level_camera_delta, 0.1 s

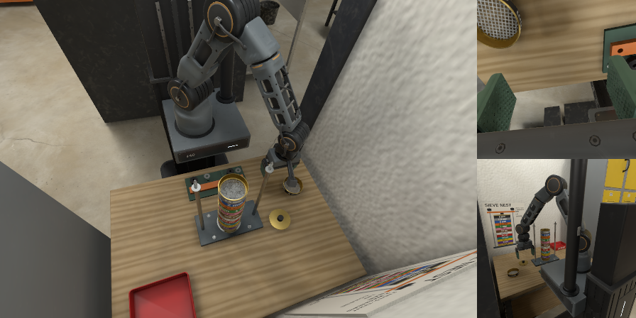R 189 659 424, -2 100 5, -95 -1 -30, 94. Base. Camera 807, 6 82 57, 100 -8 0

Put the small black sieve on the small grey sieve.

R538540512497499499500
